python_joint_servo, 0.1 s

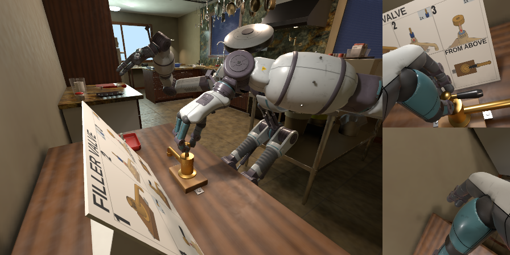R joints 105 53 -29 123 58 -95 139, 752 -230 333, 62 69 -36, 54 -72 -44, 119, tips 21 -14 152, 30 130 154, 6 130 155. L joints 143 78 -92 126 68 -72 71, 688 342 130, 13 -18 -97, -96 -28 -7, 12, tips 20 -43 153, 33 -76 155, 8 -75 154. Torso joints 272. Camera 886 757 375, -41 -82 -39, -89 45 -1
right.servo_j([1.840, 0.919, -0.507, 2.149, 1.012, -1.660, 2.427])
right.gripper.move(0.119)
right.move_thumb(0.021, -0.014, 0.152)
right.move_index(0.030, 0.130, 0.154)
right.move_middle(0.006, 0.130, 0.155)
left.servo_j([2.498, 1.362, -1.611, 2.196, 1.180, -1.258, 1.246])
left.gripper.move(0.012)
left.move_thumb(0.020, -0.043, 0.153)
left.move_index(0.033, -0.076, 0.155)
left.move_middle(0.008, -0.075, 0.154)
torso.move(0.272)

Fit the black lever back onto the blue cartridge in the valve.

right.servo_j([1.838, 0.920, -0.507, 2.148, 1.012, -1.659, 2.426])
left.servo_j([2.492, 1.351, -1.613, 2.205, 1.149, -1.288, 1.309])
left.gripper.move(0.000)
left.move_thumb(0.023, -0.057, 0.149)
left.move_index(0.032, -0.067, 0.152)
left.move_middle(0.008, -0.068, 0.151)
